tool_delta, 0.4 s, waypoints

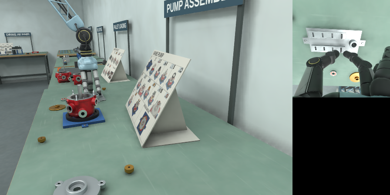R -312 281 1142, 1 100 0, 34 0 -94, 11, tips 0 -18 176, 30 125 157, 0 16 178, -30 122 159. Base. Camera 338, -1 28 96, 100 2 0

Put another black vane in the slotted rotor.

R499500520500501500501t500500500i500500500m500500500r500504496 B500500500
